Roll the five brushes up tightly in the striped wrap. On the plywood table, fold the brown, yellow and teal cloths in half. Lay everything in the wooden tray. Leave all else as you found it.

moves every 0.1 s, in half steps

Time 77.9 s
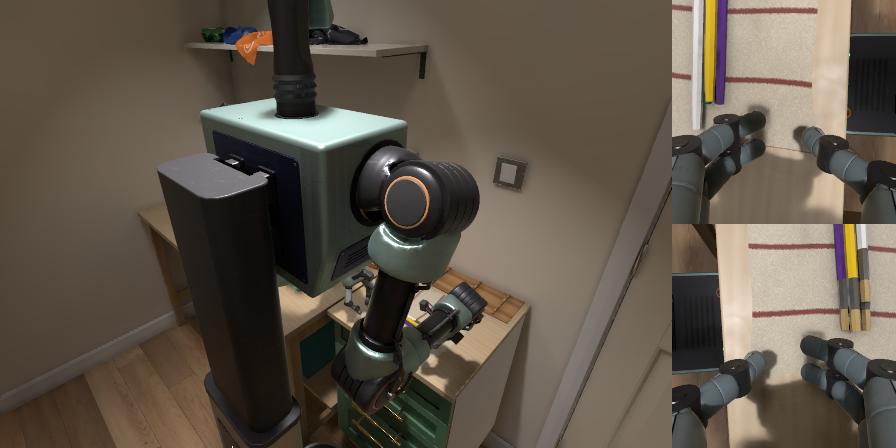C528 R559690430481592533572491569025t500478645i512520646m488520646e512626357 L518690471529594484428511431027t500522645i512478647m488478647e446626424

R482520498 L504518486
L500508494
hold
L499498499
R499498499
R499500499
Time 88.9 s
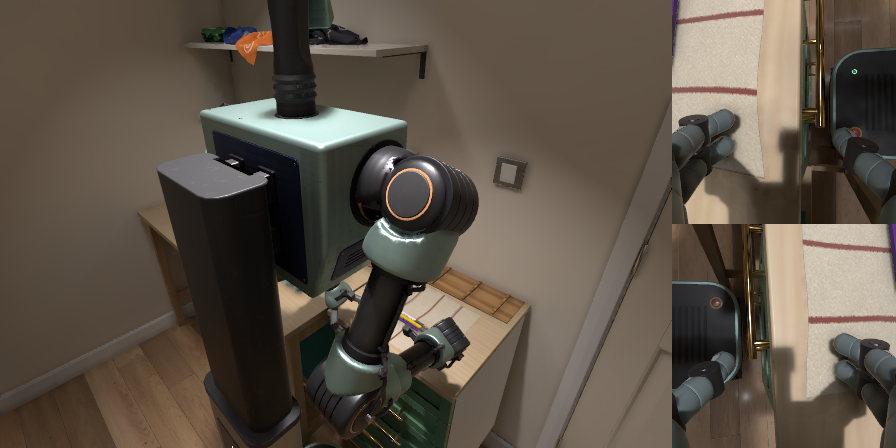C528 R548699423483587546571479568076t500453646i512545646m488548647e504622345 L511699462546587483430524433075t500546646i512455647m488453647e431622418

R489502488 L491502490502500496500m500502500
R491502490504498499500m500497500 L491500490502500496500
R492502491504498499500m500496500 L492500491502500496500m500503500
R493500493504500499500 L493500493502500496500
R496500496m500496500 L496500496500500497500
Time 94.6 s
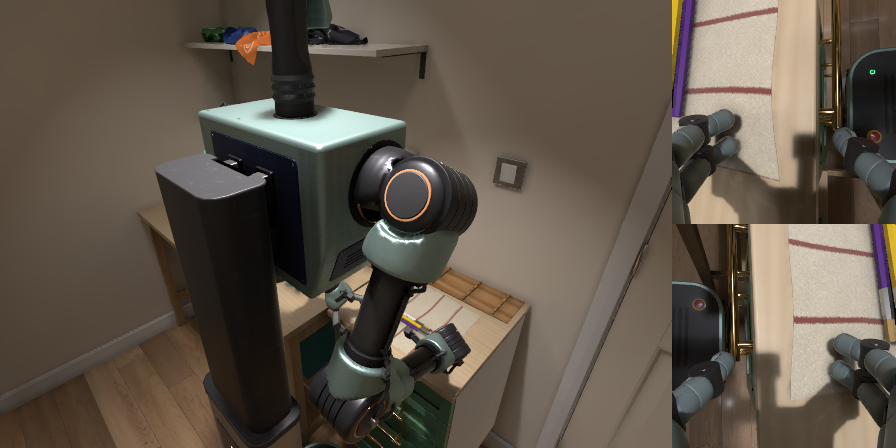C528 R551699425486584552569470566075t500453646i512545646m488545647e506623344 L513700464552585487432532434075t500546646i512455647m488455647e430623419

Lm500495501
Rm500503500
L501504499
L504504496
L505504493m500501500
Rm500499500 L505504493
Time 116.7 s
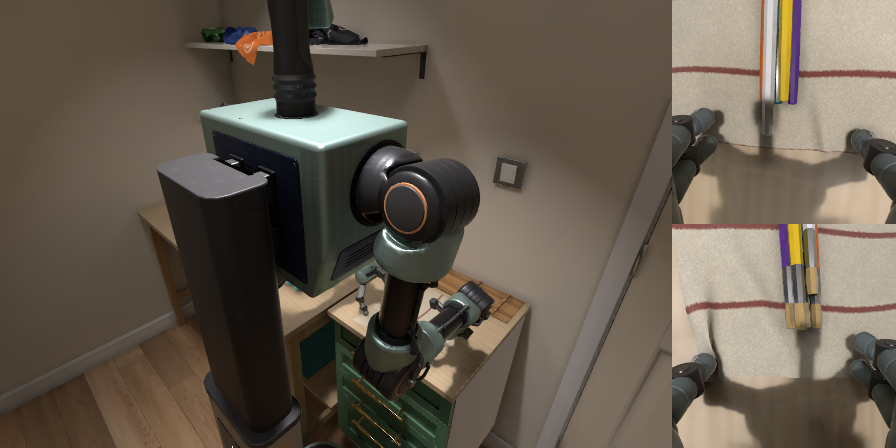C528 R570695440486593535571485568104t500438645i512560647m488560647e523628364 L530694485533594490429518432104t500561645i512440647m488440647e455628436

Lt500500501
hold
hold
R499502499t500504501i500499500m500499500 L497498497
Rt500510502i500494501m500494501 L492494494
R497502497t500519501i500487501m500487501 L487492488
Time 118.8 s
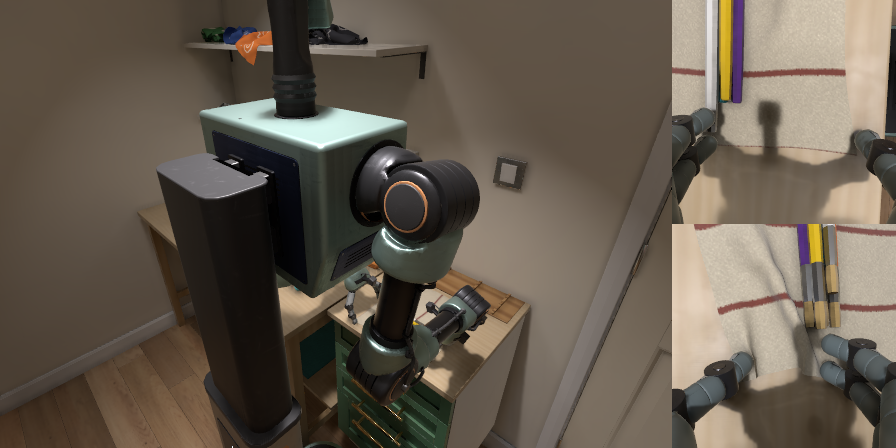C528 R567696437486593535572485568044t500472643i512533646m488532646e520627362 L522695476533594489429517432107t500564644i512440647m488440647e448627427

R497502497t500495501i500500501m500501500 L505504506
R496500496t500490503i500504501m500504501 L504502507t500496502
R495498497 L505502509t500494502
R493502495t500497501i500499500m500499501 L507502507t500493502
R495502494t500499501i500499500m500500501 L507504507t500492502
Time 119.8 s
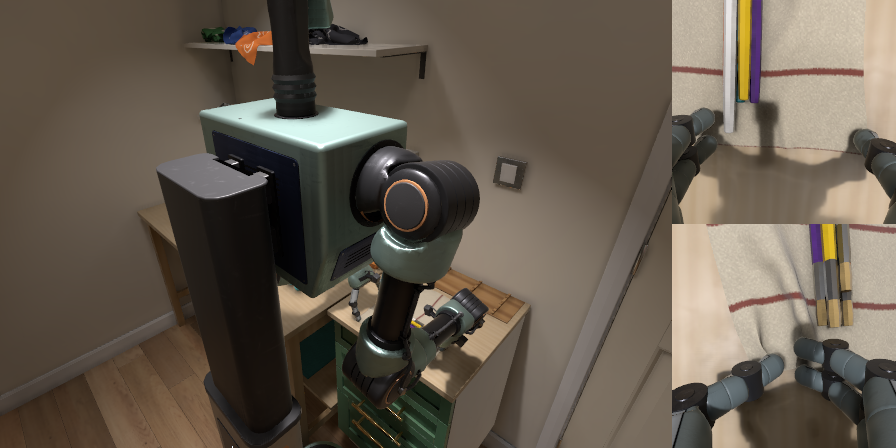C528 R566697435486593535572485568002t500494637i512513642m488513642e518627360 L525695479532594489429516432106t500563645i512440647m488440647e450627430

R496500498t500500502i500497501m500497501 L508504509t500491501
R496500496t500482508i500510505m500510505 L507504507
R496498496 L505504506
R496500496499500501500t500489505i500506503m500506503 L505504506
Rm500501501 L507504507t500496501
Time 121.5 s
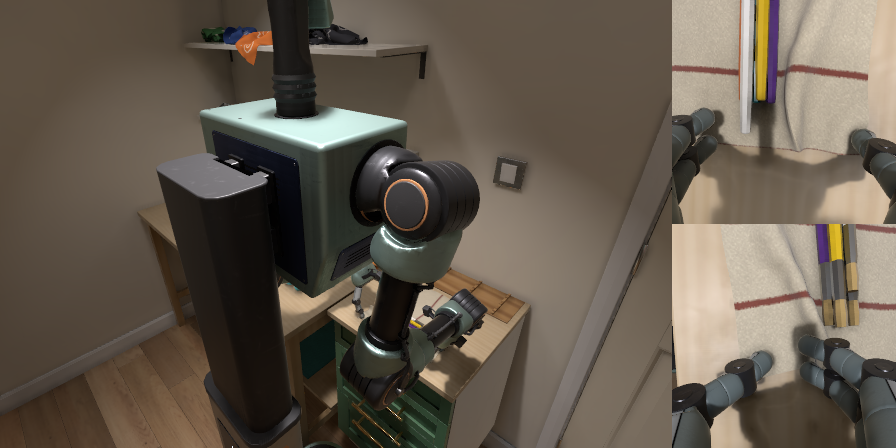C528 R565696434486593535572485568019t500483645i512519647m488520647e517627360 L527695482532594489429517432105t500561645i512440647m488440647e452628433

Rt500493502 Lt500497501m500500499
R496500498501500499500 L497504497504500496500t500497501i500501500m500501500
R496496498502500496500t500493502 L496504496t500493501i500503501m500503500
R497494497502500496500t500494502 L493504495504500496500t500489501i500506501m500506501
R499494499504500496500i500501500 L493504495504500496500t500489501i500506501m500506501
R500492500 L496504496504500496500t500492501
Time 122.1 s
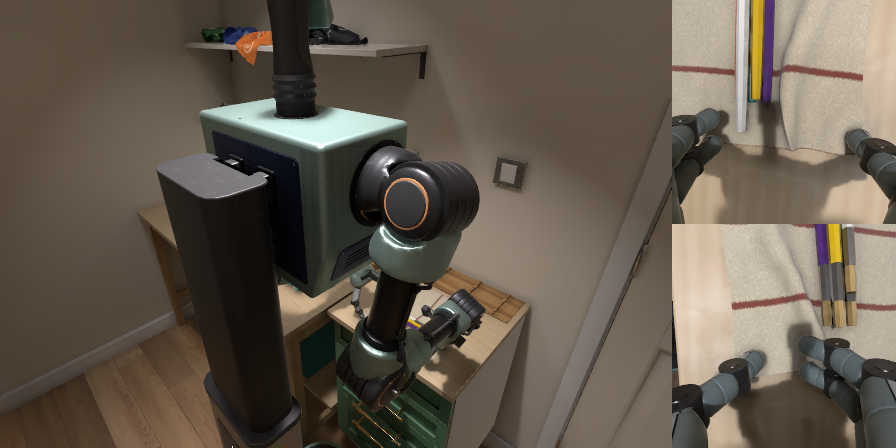C528 R564695434488592537571482568026t500475647i512519647m488520647e515627358 L526694481534594491429519432095t500557646i512445647m488445647e451627431

R500492500503500497500t500502499 L497504497506500495500t500491501i500504500m500504500
R500492500503500497500t500504499 L497504497t500494501
R500494500503500497500t500503499i500501500 L497506497504500496500t500492501i500504500m500504500
R500494500503500497500 L497506497504500496500t500493500i500503500m500503500
R500494500 L496506496504500496500t500491500i500504500m500504500
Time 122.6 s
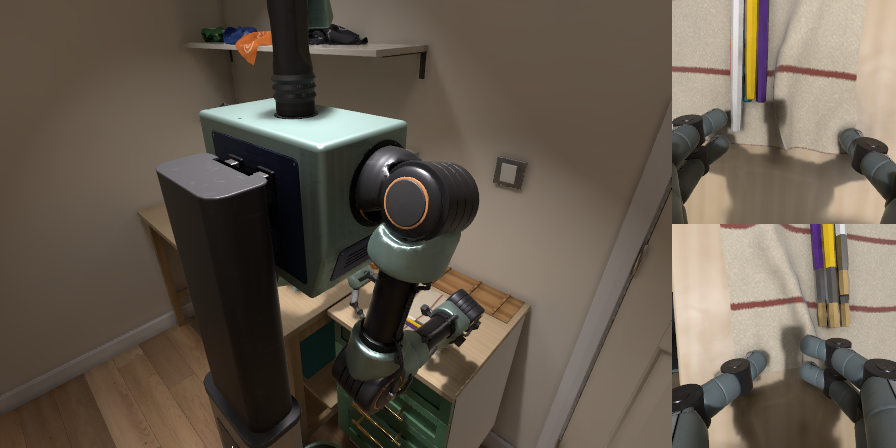C528 R564694434491591539571478567024t500478646i512520647m488520647e513626357 L525694480535593492429521432085t500552646i512449647m488450647e449627429

R500496500501500499500i500501500m500502500 L497506497
R500498500m500501500 L497506497t500492500i500505500m500505500
Rt500497500i500503500m500503500
R501498501t500500499i500500499m500500499 L499504499t500492500i500505500m500505500
Rt500496500i500504500m500504500 L497504497
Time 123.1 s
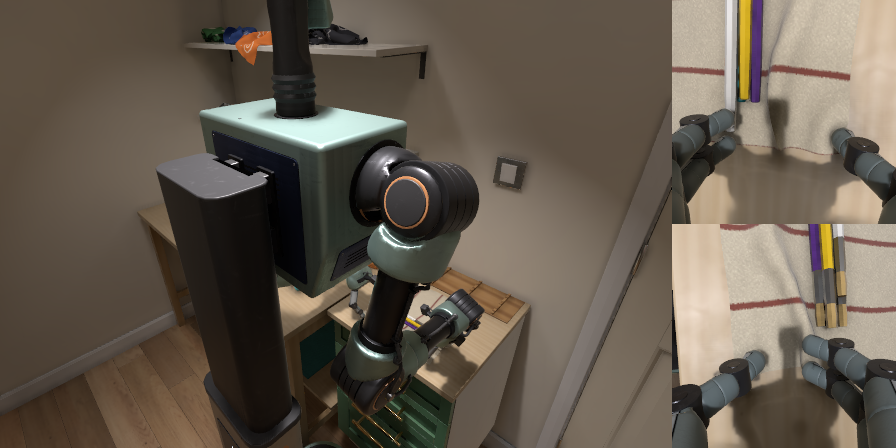C528 R565693434491591540571477567027t500477646i512522647m488521647e513626357 L524694479536593493429522433072t500545645i512455647m488455647e448627427

R500500500499500501500t500499500i500501500m500501500 L497504497503500497500t500492499i500505499m500505499
Rt500494500i500506500m500506500 Lt500502500i500501499m500500499
Rt500499500i500501500m500501500 L499502499m500500499
R500498500499500501500t500494500i500506500m500506500 Lm500499500
Rt500499500i500501500m500501500 L496504498i500501500m500501500
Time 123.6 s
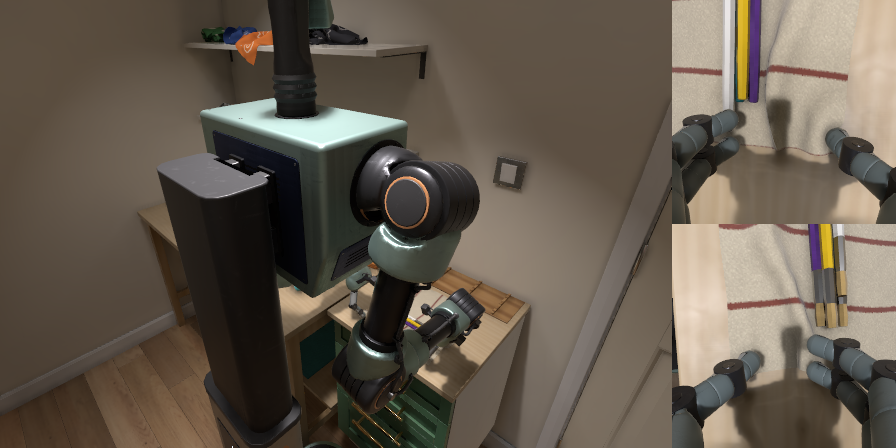C528 R565693434490592539571479567035t500473646i512526647m488525647e514626358 L524695479536593494430523433066t500541645i512458646m488458646e448627426

Rt500494500i500506500m500506500 L495504497t500505501i500501500
R500500500499500501500t500499500i500501500m500501500 Lt500504501
Rt500494500i500506500m500507500 Lt500505501
R500498500499500501500t500499500i500501500m500501500 L496504496i500501500m500501500
Rt500494500i500506500m500507500
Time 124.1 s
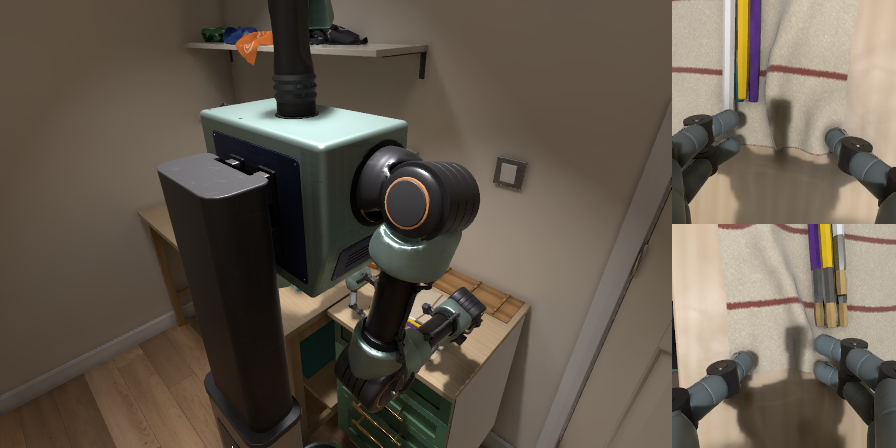C528 R565693435489592538571481568047t500467646i512531647m488531647e515627358 L524695478537593494430524433065t500540646i512458646m488458646e447626426

R499500499499500501500t500499500i500501500m500501500 L495506494t500504500
R499500499t500494500i500507500m500506500 Lt500502500i500502500m500502500
R499498499499500501500t500499500i500501500m500501500 Lt500502500i500501500m500501500
R499498499497500503500t500494500i500507500m500507500 L495506497t500498500i500502500m500502500
R500500500t500499500i500501500m500501500 Lt500501500i500501500m500501500
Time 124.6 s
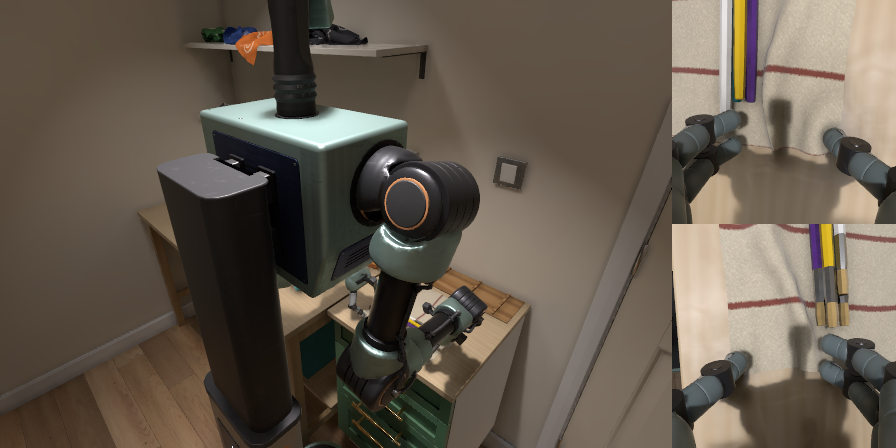C528 R565693434488592536571483568055t500463646i512536647m488536647e516627359 L523695478537593494430523433061t500538645i512460647m488460647e447626426

R500500500497500503500t500494500i500507500m500507500 L495506497t500498500i500502500m500502500
R500500500t500499500i500501500m500501500 Lt500501501i500501500m500501500
R501500501497500503500t500493500i500507500m500507500 L496504498500500500500t500499501i500502500m500502500
R501502501496500504500t500499500i500501500m500501500 L496506498497500503500t500501501i500501500m500501500
R501508501494500505500t500495500i500505500m500505500 L499508499491500508500t500499500i500502500m500502500
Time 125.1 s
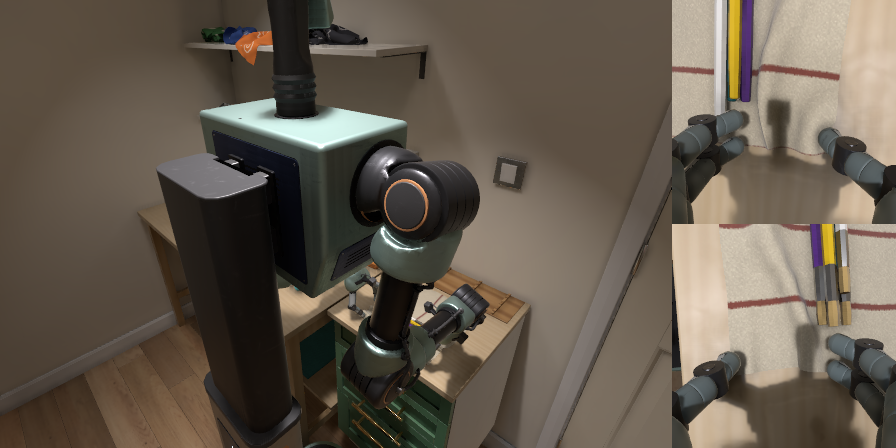C528 R565694435485593533572487568068t500457646i512542647m488542647e518627360 L523695477536593493430522432056t500534645i512462647m488462647e447626426

R501514501493500507500 L500512500486500515500t500503501i500503500m500503500
R501514501494500508500 L501510501486500515500
R500510500495500507500t500498500i500502500 L500508500488500511500t500505501
L497508500493500507500t500505501
Lt500506501
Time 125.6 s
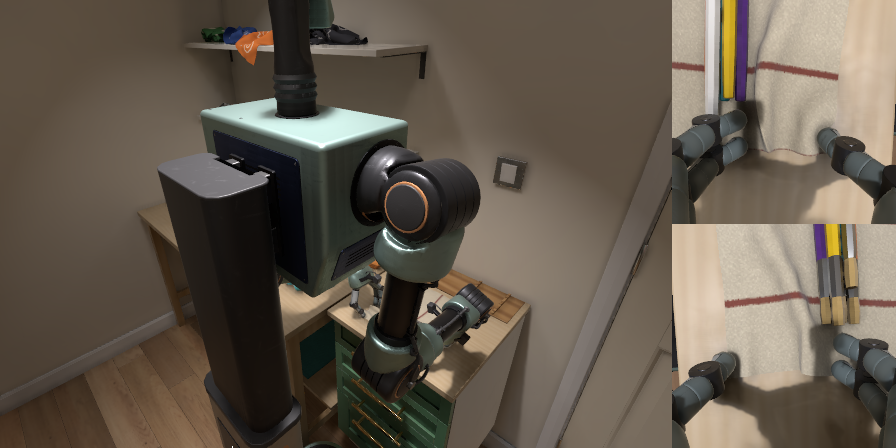C528 R566697435480594529572495569074t500454646i512545647m488545647e522628363 L523696478526595483428507431053t500534645i512464647m488464647e452628433

L496504496
Rm500501500 Lt500506501
Rt500499500 Lt500506501
Rt500501500m500500499 Lt500502501i500501500m500501500
Rt500504500i500497500m500497500 Lt500496500i500503500m500503500
Rt500508500i500494500m500494500 L496506496t500493499i500506499m500506499
R497502497t500510500i500492500m500493500 L496506496t500491499i500507499m500507499
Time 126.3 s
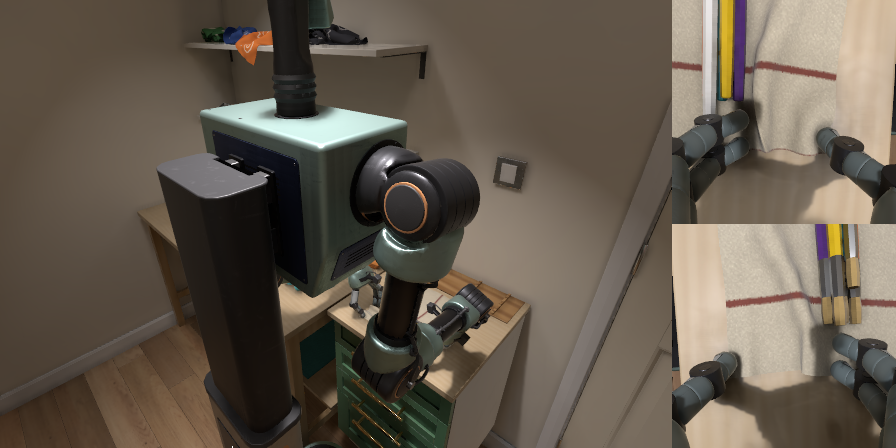C528 R565697435479594528572495569070t500456645i512543647m488543647e522628363 L523697477525595482428506431049t500533645i512467646m488466646e452628433

R497502497t500510499i500493499m500492499 L497504497t500491499i500507499m500507499
Rt500510499i500493499m500492499 L499504499t500492499i500506500m500506500
R497502500t500509499i500493499m500492499 L499504499t500494499i500505500m500506500
R496502498i500494500m500493500 Lt500497500m500504500
R495502497501500499500m500495500 L496502496500500500500i500501500
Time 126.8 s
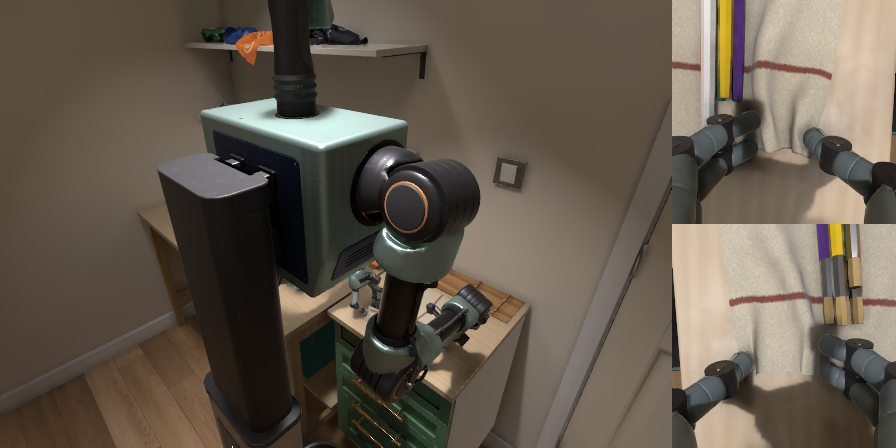C528 R565697435480594529572494569048t500468644i512533646m488534646e521628363 L523697477526595483428507431032t500523644i512475646m488473646e452628432

Rt500500501i500499500m500498500 L495502494t500502501i500499500m500502500
Rt500498501i500501501m500499501 L495502494500500500500t500504502i500498501m500501501
R495502497501500499500t500496501i500502501m500500501 Lt500506502i500498501m500500501
R495502497t500499501i500500501m500501501 L495502497500500500500t500503502m500499501
Rt500497501i500499500m500498500 Lt500505501i500501500m500501500
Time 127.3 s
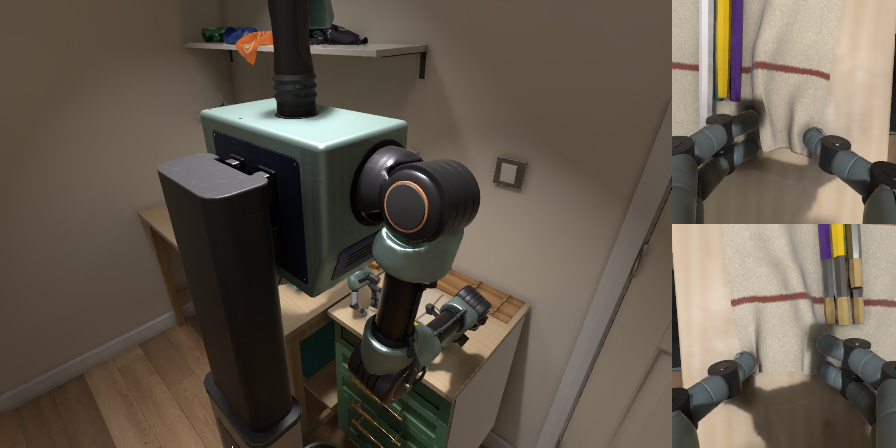C528 R565697434481594530572493569046t500470645i512533647m488533646e520627362 L522697477526595484428508431033t500523645i512473647m488473647e451627432

R495502497t500499501i500497500m500496500 L495504494t500502501i500501500m500501500
R493502495500500497500t500502500i500497499m500497500 L495504494500500500500t500499500i500503499m500503499
Rt500506499i500495499m500495499 Lt500495499i500505499m500506499
R496502496501500499500t500508499i500493499m500493499 L495504497501500499500t500493498i500507498m500507498
R497502497t500508499i500493499 L496504496m500506499
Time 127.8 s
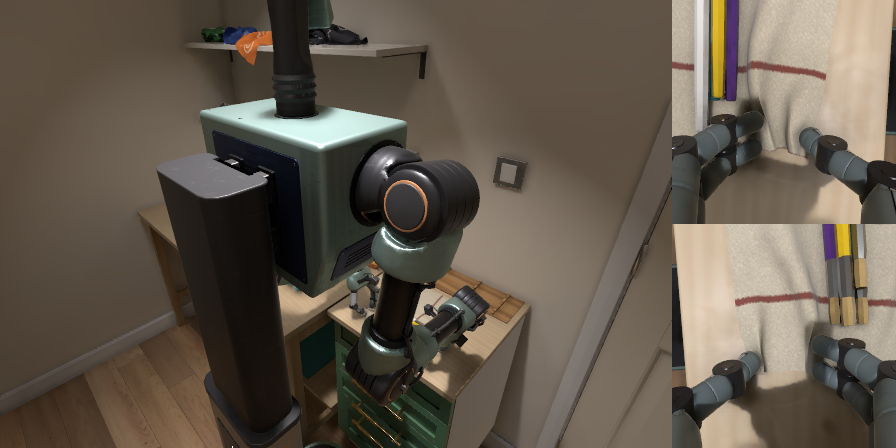C528 R564697434482594530572492569036t500475644i512527646m488528646e519627361 L522697477527595484428509431025t500519644i512478646m488476646e450627431

R497502497501500499500t500506499i500494499m500494499 Lt500495499i500504499m500506499
R496502498501500499500t500506499i500495499m500494499 L497502497i500503500
R495500497501500499500i500496499m500494499 L495502497501500499500t500498500
R495500497501500499500t500504500i500496500m500494500 Lt500498500i500503500m500504500
R496500496501500499500t500503500i500496500m500495500 L495500494t500498500m500504500
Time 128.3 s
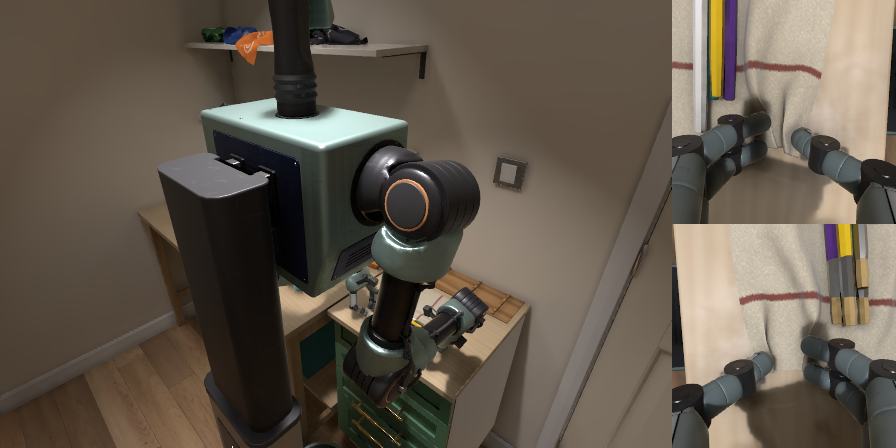C528 R564697433483593531572490569020t500483643i512520645m488522645e518627361 L521697476528595486428511431015t500514643i512483645m488480645e449627430

R497500497501500499500t500503500m500496500 L496500496500500500500t500498500i500502500m500504500
R497500497503500497500t500503500i500496500m500495500 L497502497501500499500t500497500i500502500m500504500
Rt500503500 L497502497i500502500m500504500
R495500497501500499500t500503500i500497500m500495500 L495500497501500499500t500498500i500503500m500504500
R495500497503500497500t500503499i500497499m500495499 L495502497t500498500
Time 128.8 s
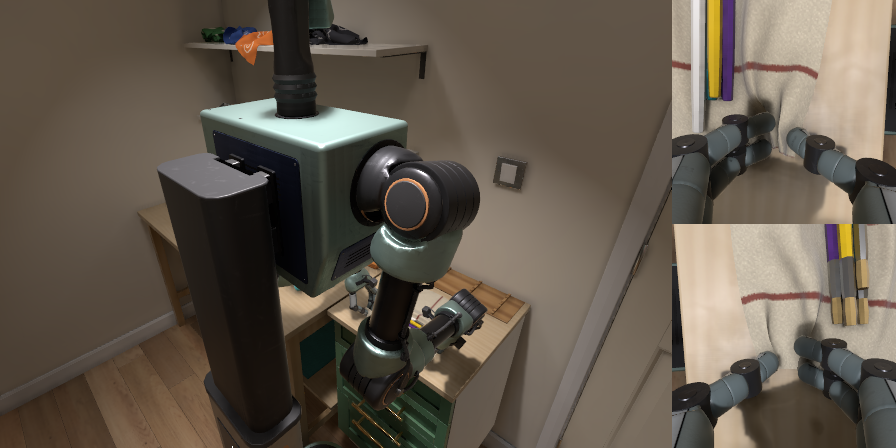C528 R564697433485593533572487569011t500488643i512515645m488518645e517627359 L521697476529595487428512431009t500510643i512486645m488484645e449627428

R496500496503500497500t500503499i500497499m500495499 L496502496501500499500t500498500i500503500m500504500
R497500497503500497500t500503499i500497499m500495499 L496502496501500499500t500498500m500504500
Ri500498500 Lt500498500i500502500
Ri500498500 Lt500498500i500502500m500505499
Rt500500501i500499501m500499500
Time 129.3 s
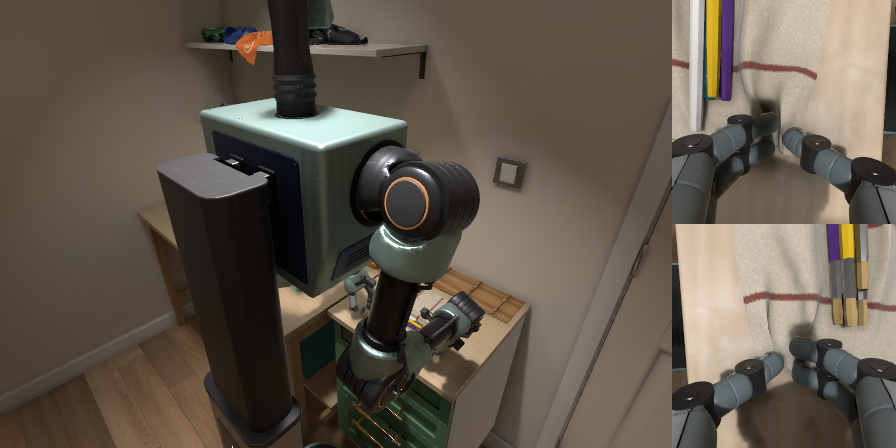C528 R563697433487593535571485568004t500491642i512512644m488513645e515627358 L521697476530595488428514432004t500508643i512489645m488486645e448627427

Rt500498502i500501501m500501501 Lt500500501m500503500
Lt500502502i500499501m500501501
Ri500501501
Lt500502501
hold
Ri500499500m500500501
Rt500505498i500495498m500496499 Lt500493497i500506498m500507498
Rt500512495i500490496m500490497 Lt500485492i500512495m500513495
Rt500519490i500484493m500484493 Lt500479488i500517492m500519492
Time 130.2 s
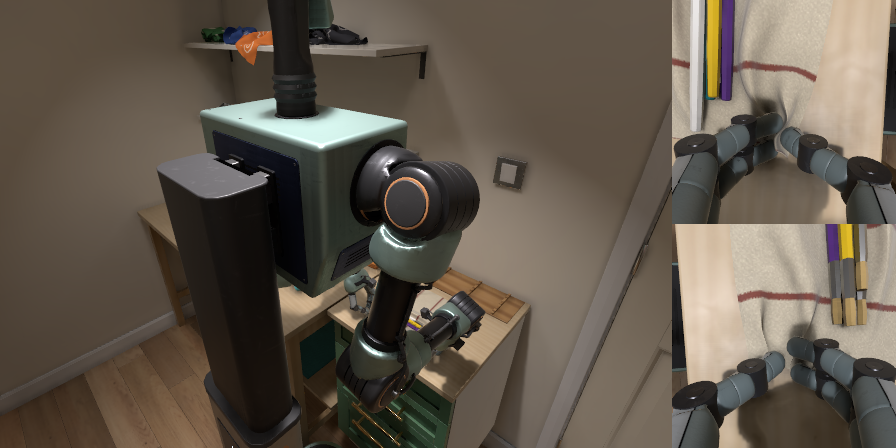C528 R563697433487593535572485568002t500492643i512510645m488512645e515627358 L521697476530595488428514432000t500506643i512491645m488489645e448627427

Rt500517490i500485493m500484493 Li500515493
Rt500514492i500487495m500487495
Rt500509496i500491497m500492497 Lt500484490
Rt500504499i500496499m500496499
Rt500507497i500493497m500494498
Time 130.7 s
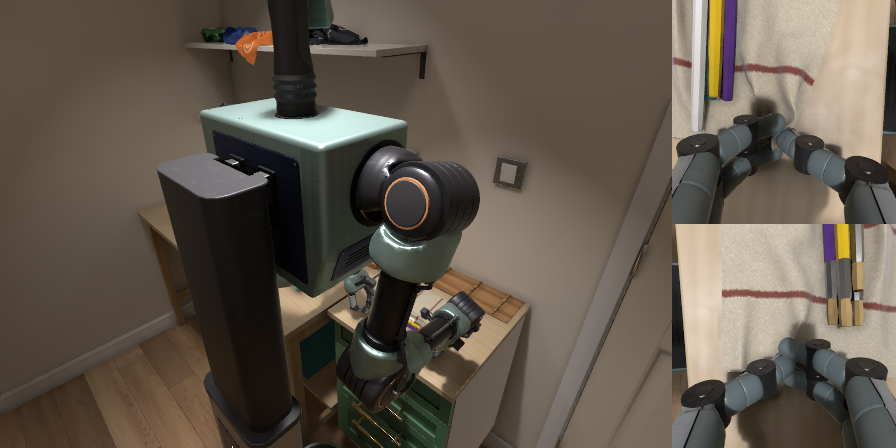C528 R563697433486593535572485568000t500499641i512504644m488504643e515627358 L521697475530595488428514432000t500503642i512493644m488492644e448627427

Rt500495505i500501503m500502504
Rt500496504
Rt500498504i500500502m500501503
Rt500502502i500496501m500498502
Rt500503501i500495500m500497501
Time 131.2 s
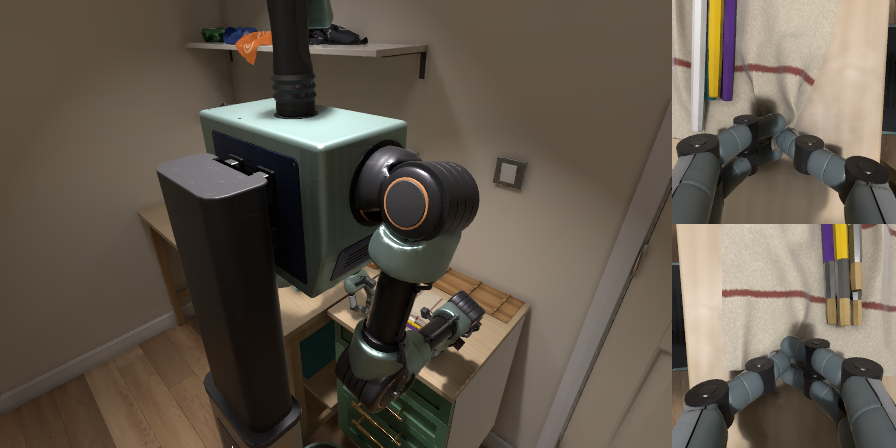C528 R563696433487593535572485568000t500496645i512506647m488504646e515627358 L521697475530595488428514432000t500503642i512493644m488492644e448627427

Ri500494500m500497501
Rt500509496i500492496m500495498
Rt500519490i500485492m500487494
Rt500527482i500478487m500480489
R497502500 L497500500
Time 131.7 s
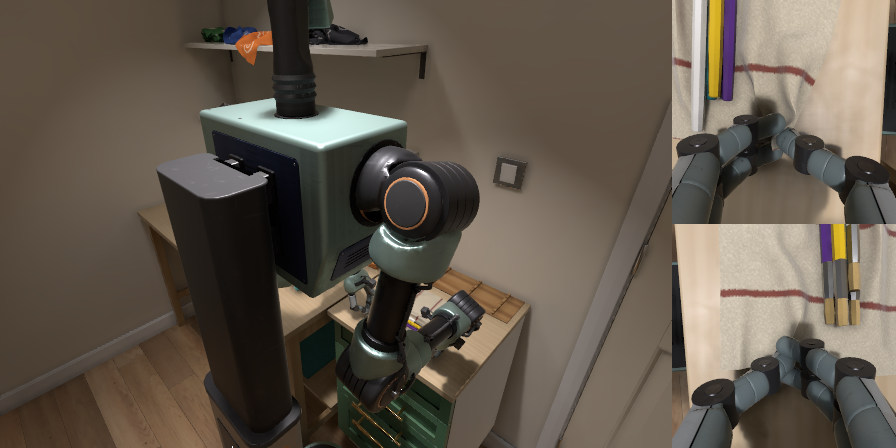C528 R563696433487593535571484568000t500500644i512502647m488502646e515627358 L521697475530595488428514432000t500503642i512493644m488492644e448627427

R496498498503500500500t500521486i500482490m500484491 L497498500499500499500
R496492498t500509494i500491495m500491495 L499494499
R497486497503500497500t500492500i500506499m500505499 L497492497t500489494i500510496m500510496
R499484499504498496500t500487501i500509500m500509500 L499490499t500494497i500505498m500505498
R497486497506498498500m500508501 L500488500t500496499i500504499m500504499
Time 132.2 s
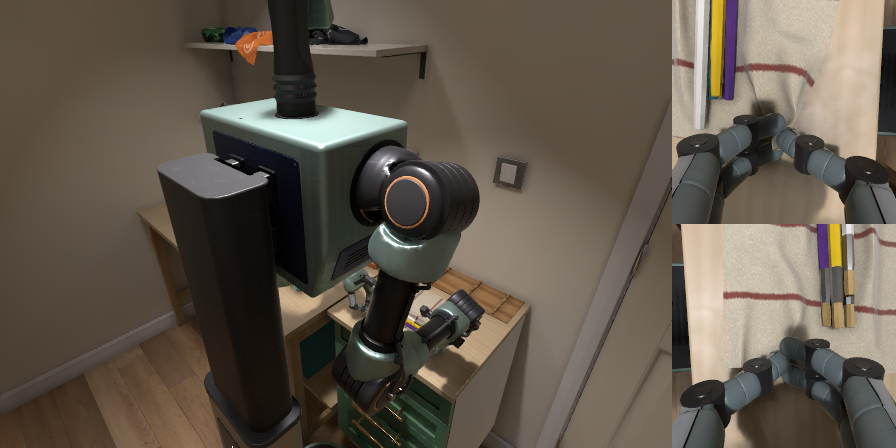C528 R563694433488592538571481568000t500493644i512507646m488507645e513626357 L520695475531594487428514432000t500503642i512493644m488492644e447627427

R496486496506500498500t500489502i500509501m500509502 L501486499499500499500
R493486493506500498500t500492501i500508501m500508501 L503484500
R492486494507500496500i500506500 L501484501499500499500t500495498i500506498m500505498
R489488491507500496500t500493500i500508500m500508500 L501484501m500506498
R491490490509500495500t500496500i500504500m500504500 L501486501499500501500t500494498
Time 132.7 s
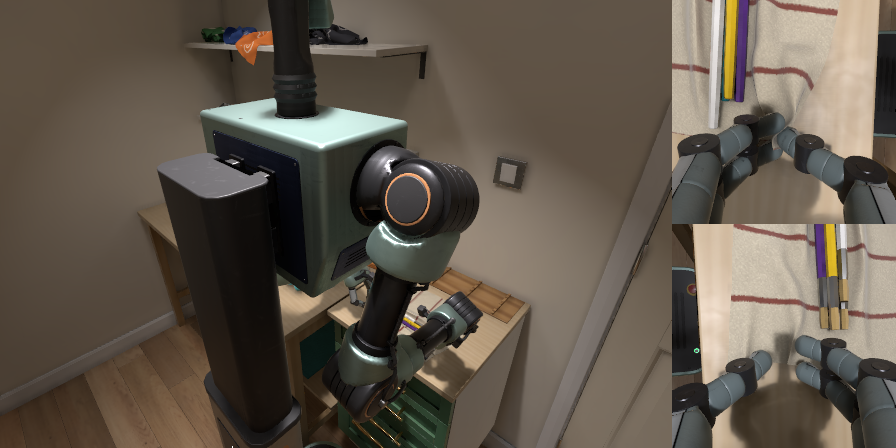C528 R561690431491590543570475567019t500481646i512518647m488518647e510625353 L521692476531594486429514431000t500503643i512493645m488492645e447627428

R491492490510498494500t500493500i500507500m500507500 L504486502
R489494491512498495500t500497500i500502500m500502500 L504488502t500494497
R486496491512498495500t500493500i500508500m500507500 L504488502t500494497i500507498m500507498
R486494491512500492500t500498500i500502500m500502500 L503486503i500507497
R486494491513500491500t500493500i500508500m500508500 L504486504497500500500
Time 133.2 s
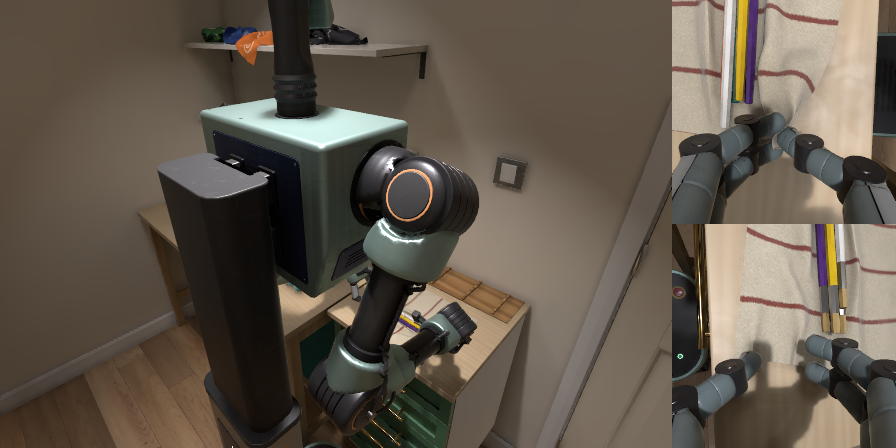C528 R559689429496585553567463564033t500474646i512524647m488524647e505623346 L522688477531594485429513431000t500503643i512493646m488492646e449627428

R484496491515498492500t500498500i500502500m500502500 L504488504t500493497i500507497m500507497
R485498492513498494500t500493500i500507500m500507500 L504490504499500501500
R486498494512498492500t500499500i500501500m500501500 L505488503
R488500495512498492500t500493500i500507500m500507500 L507488505
R488500495512498492500t500499500i500501500m500501500 L505490506499500501500
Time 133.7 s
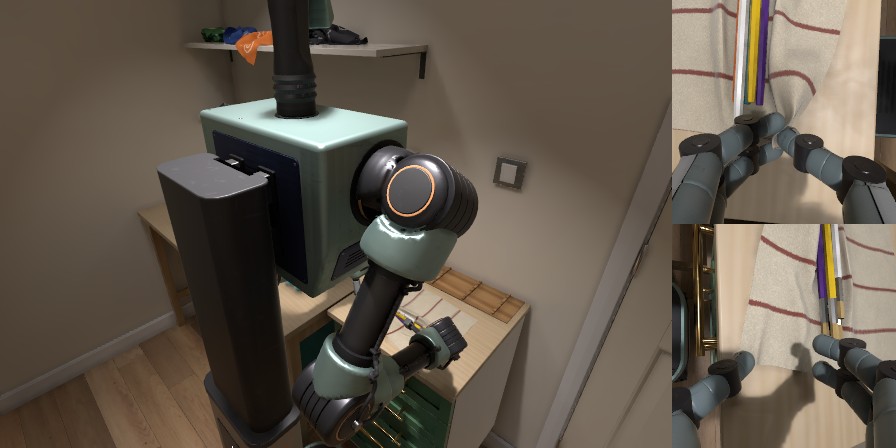C528 R555689428500579561563452561044t500469646i512530647m488529647e499619340 L524686478530594484428512431000t500503643i512493646m488492646e451627430

R486502496510498494500t500493500i500508500m500508500 L505490506
R487502498510500494500t500499500i500501500m500501500 L505490506
R489502499509500495500t500494500i500506500m500506500 L504490504
R493502498507500496500 L503494503499500501500
R497500500 L501496501
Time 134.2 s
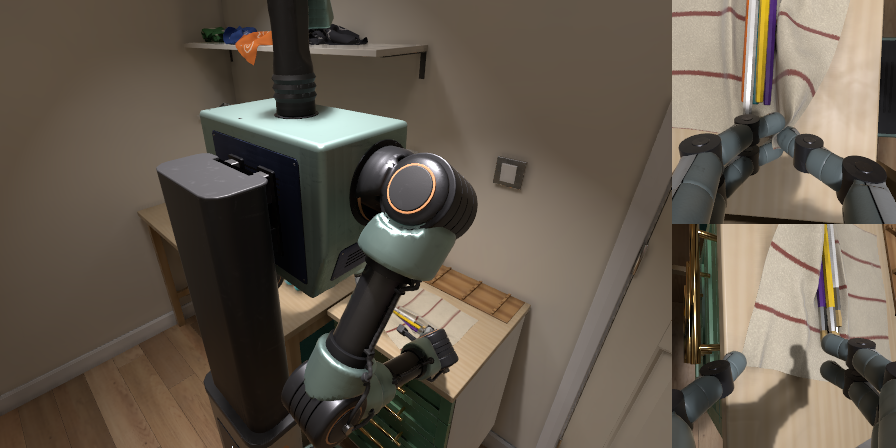C528 R553689427504573568560444557058t500462646i512537647m488537647e496617338 L525684479529594483428510431000t500503643i512493646m488492646e453628432

hold
hold
hold
R499498501500500503500i500501500m500502500
R500498503498500504500t500497500i500504500m500504500 L499500499497500497500
R501500504497502511500 L499500499495502494500
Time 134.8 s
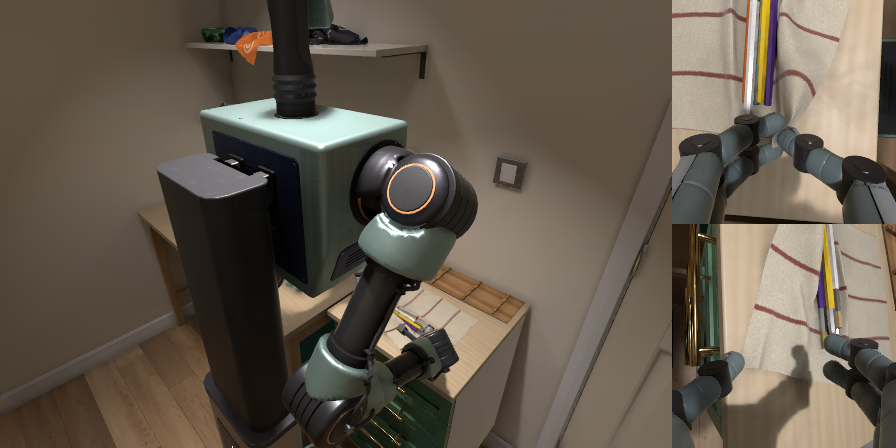C528 R553689428503573568561445557061t500460646i512538647m488539647e497617338 L525684479530594482428510431000t500503643i512493646m488492646e452628433

R502500509495504515500t500496500i500504500m500503500 L497500500492502491500
R504500513496504517500t500496500i500504500m500504500 L499500501492502491500
R504498513496506517500t500496500i500504500m500504500 L499502501491500490500
R504498510495506518500t500495500i500505500m500505500 L499500501491500490500
R504498510495504518500 L497500500491502490500
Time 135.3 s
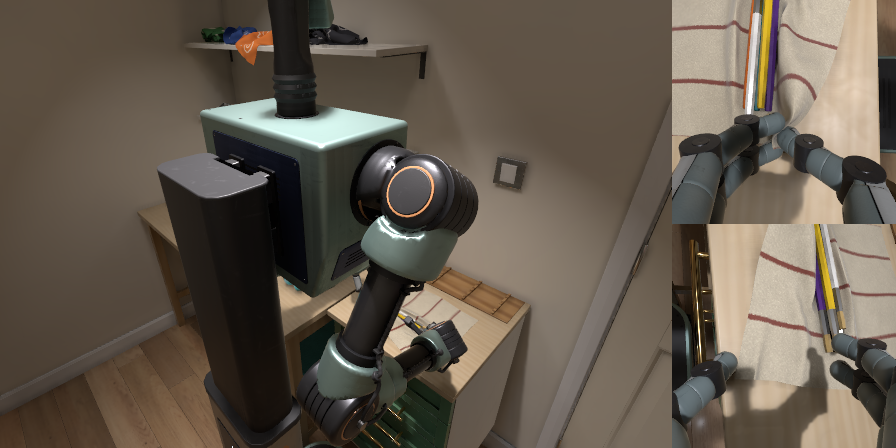C528 R553689431494576565572458556073t500454646i512544647m488544647e502620341 L525684480537589475428510431000t500503643i512493646m488492646e447628439

R504500510493504517500t500495500i500505500m500505500 L497500500492502491500
R502500511495506515500t500496500i500504500m500505500 L499500499491500492500
R500498508497504511500i500504500 L499500499492500494500
R500498503498502507500 L499498501496500496500
R500498500498502504500 L499498499
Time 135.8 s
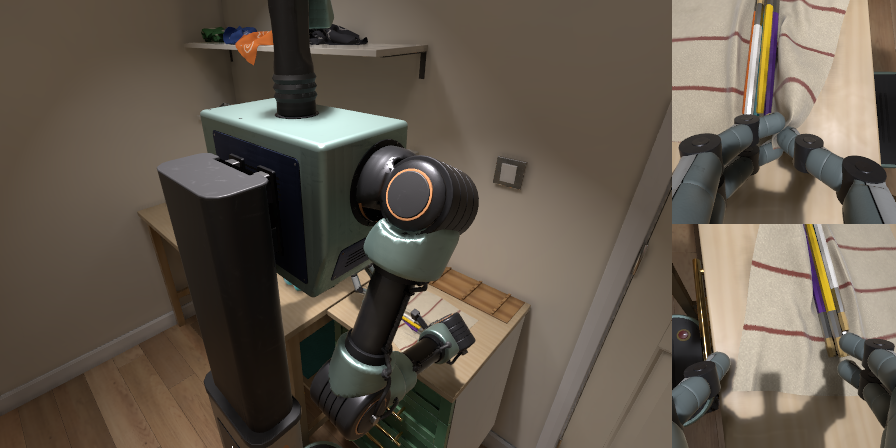C528 R554690433487577562578469555083t500449646i512550647m488550647e506623344 L525684480543585468429510431000t500503643i512493646m488492646e444628443

hold
hold
hold
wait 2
L499496499
hold
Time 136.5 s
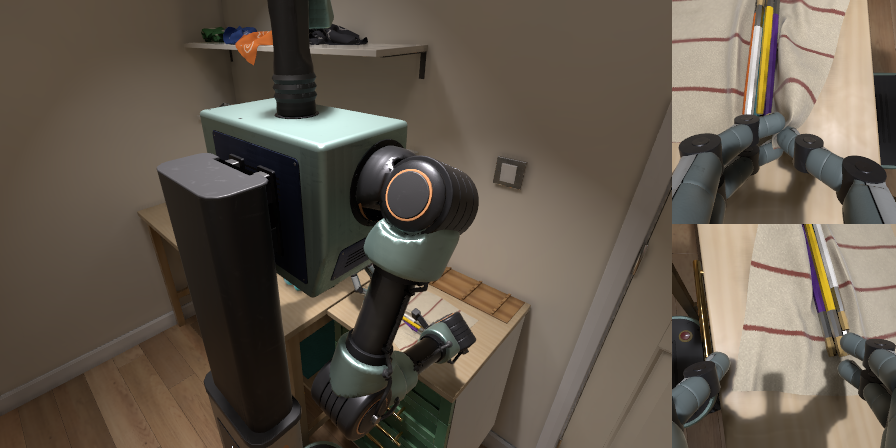C528 R554690433487578562578470554084t500449646i512550647m488550647e506623345 L525684480543585468429510431000t500503643i512493646m488492646e444628443

hold
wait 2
R501500501 L501498501 B499500500
R505500506 L505498506 B496500500
R509498510 L511498509 B493500500
R512498511 L512498511 B490500500
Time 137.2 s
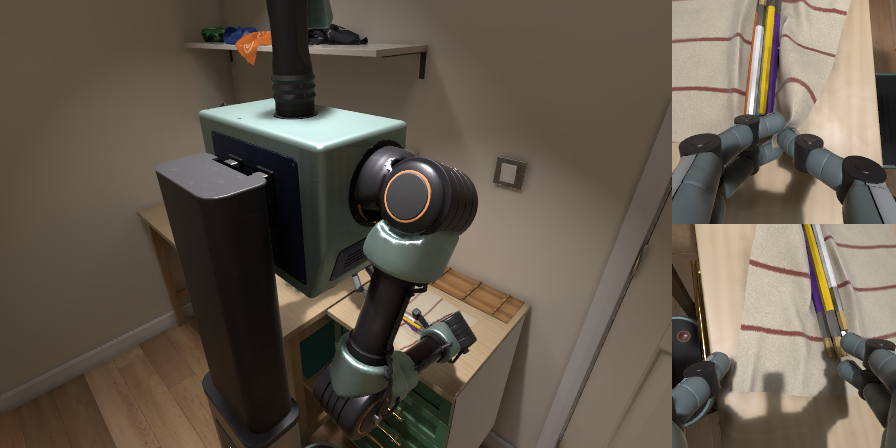C528 R554690434487578562578470554084t500449646i512550647m488550647e506624345 L526684480543585468429510431000t500503643i512493646m488492646e444628443

R513498512 L513498512 B488500500
R517498517 L517498517 B486500500
R519498518 L519498518 B486500500
R520498520 L519498518 B485500500
R519498518 L520498520 B486500499
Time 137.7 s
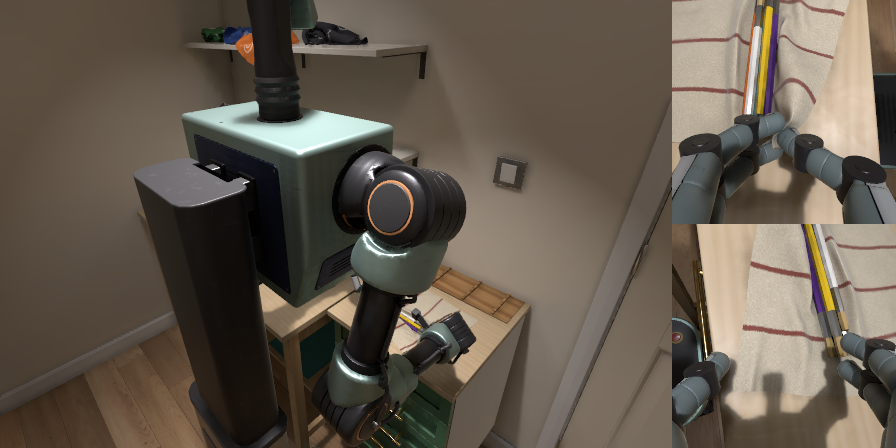C528 R554690434487578562578470554084t500449646i512550647m488550647e506626344 L525684479543584468429510431000t500503643i512493646m488492646e444628442

R517498517 L519498518 B487500499
R515498514 L515498514 B488500500
R512500511 L512498511 B490500500
R509498508 L508498509 B493500500
R507498505 L505498506 B496500500
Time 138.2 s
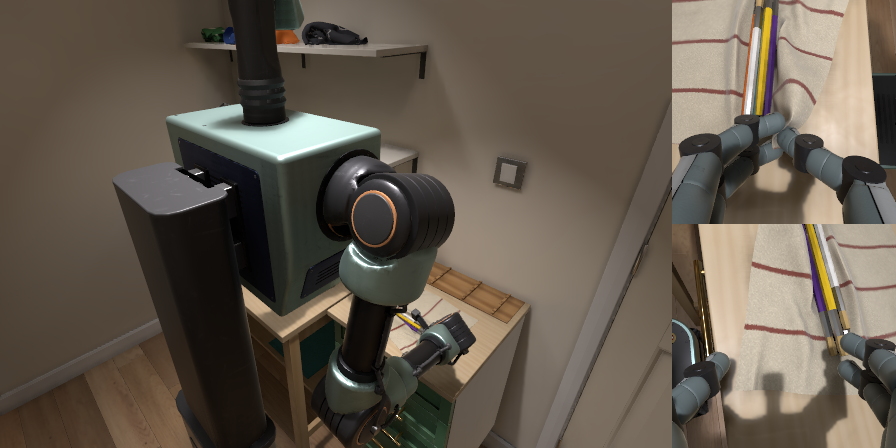C528 R554690433487578562579470554084t500449646i512550647m488550647e506627343 L525684479543584468429510431000t500503643i512493646m488492646e444628442

L503500503
R504498502 L503500500 B499501500
R508498500 L507498499 B497503500
R510498499 L510496499 B495504500
R511498498 L511496498 B495505500
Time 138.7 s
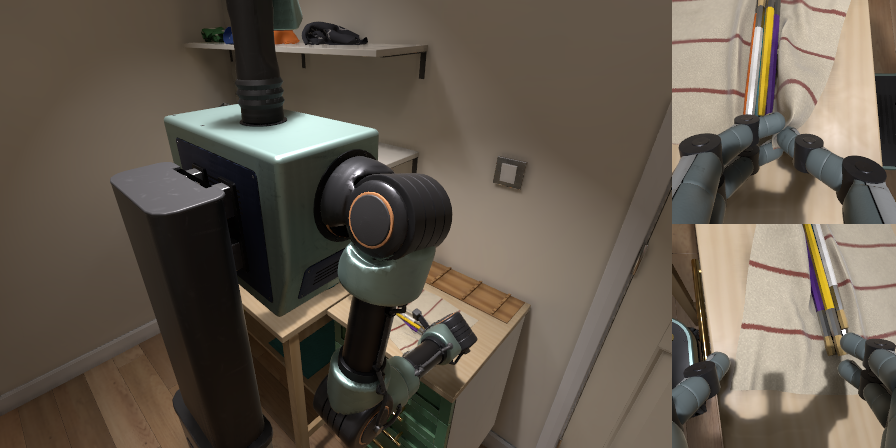C528 R554690433487578562579470554084t500449646i512550647m488550647e506627343 L526684480543585468429510431000t500503643i512493646m488492646e444627442

R514496498 L514498498 B494506500
R517498498 L517498498 B493507500
R518500500 L518498500 B493507500
R516498499 L516498499 B494506500
R513498499 L513498499 B495505500
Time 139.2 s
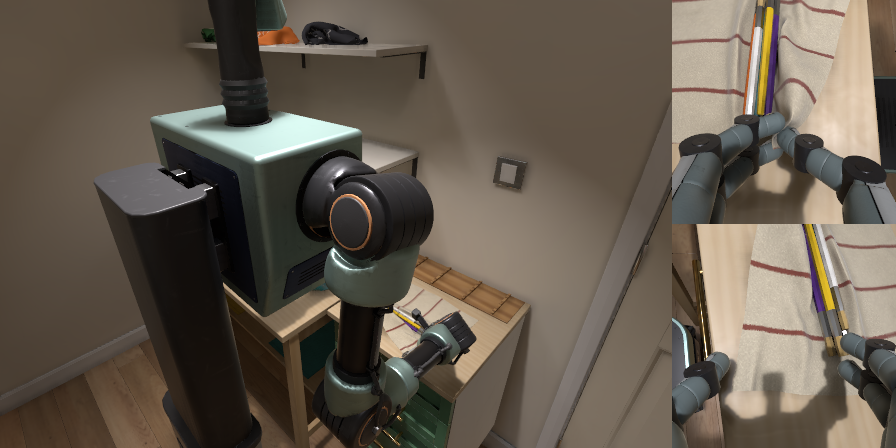C528 R554690433487578562578470554084t500449646i512550647m488550647e506628343 L525684480543585468429510431000t500503643i512493646m488492646e444627443

R509498498 L509498498 B496503500
R506498498 L506498498 B497502500
hold
hold
L500498500
